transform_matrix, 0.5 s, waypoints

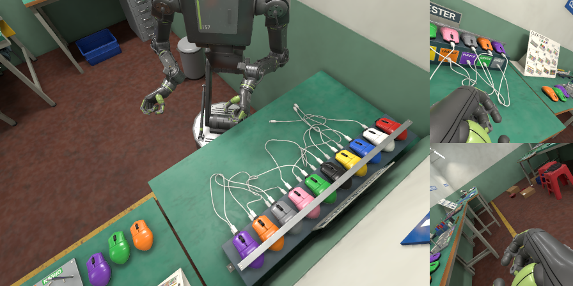R 409 -259 101, 92 16 -35, 17 -99 -1, 10, tips 18 29 106, 18 64 107, 6 43 74, -10 40 66, -22 39 60. L 400 75 139, 48 -73 -48, -83 -55 0, 9, tips 18 -29 107, 17 -64 108, 6 -43 74, -10 -41 66, -22 -39 59. Base. Camera 914 150 855, -47 -12 -87, -16 99 -5
right matrix: 0.347 0.169 0.923 0.409 0.051 -0.986 0.161 -0.259 0.937 -0.009 -0.350 0.101; gripper: 0.010; thumb: 0.018 0.029 0.106; index: 0.018 0.064 0.107; middle: 0.006 0.043 0.074; ring: -0.010 0.040 0.066; little: -0.022 0.039 0.060
left matrix: 0.262 -0.835 0.485 0.400 -0.400 -0.551 -0.732 0.075 0.878 -0.002 -0.478 0.139; gripper: 0.009; thumb: 0.018 -0.029 0.107; index: 0.017 -0.064 0.108; middle: 0.006 -0.043 0.074; ring: -0.010 -0.041 0.066; little: -0.022 -0.039 0.059
base: 0.000 0.000 0.000

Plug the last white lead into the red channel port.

right matrix: 0.346 0.169 0.923 0.409 0.052 -0.986 0.161 -0.257 0.937 -0.008 -0.350 0.102; ring: -0.010 0.041 0.066; little: -0.021 0.039 0.060
left matrix: 0.010 -1.000 0.023 0.344 -0.628 -0.024 -0.778 0.185 0.779 -0.006 -0.628 0.115; thumb: 0.017 -0.030 0.107
